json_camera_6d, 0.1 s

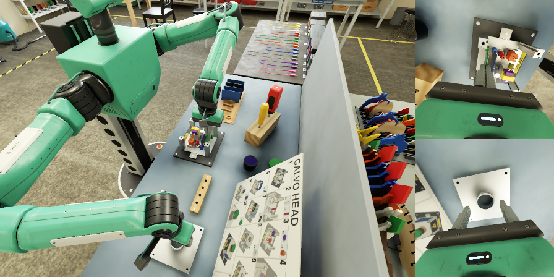R -91 298 565, 3 65 76, -94 -23 24, 70. L 3 -22 780, 3 65 76, -94 -24 24, 1. Base. Camera 666, -3 -66 -75
{"right": {"position": [-0.091, 0.298, 0.565], "rotation": [-0.336, 0.722, -0.605, -0.941, -0.234, 0.243], "gripper": 0.070}, "left": {"position": [0.003, -0.022, 0.780], "rotation": [-0.334, 0.719, -0.610, -0.942, -0.236, 0.238], "gripper": 0.001}, "base": [0.000, 0.000, 0.000]}

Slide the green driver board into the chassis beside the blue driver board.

{"right": {"position": [-0.091, 0.298, 0.565], "rotation": [-0.336, 0.722, -0.605, -0.941, -0.234, 0.243], "gripper": 0.070}, "left": {"position": [0.004, -0.018, 0.785], "rotation": [-0.334, 0.719, -0.610, -0.942, -0.236, 0.238], "gripper": 0.000}, "base": [0.000, 0.000, 0.000]}
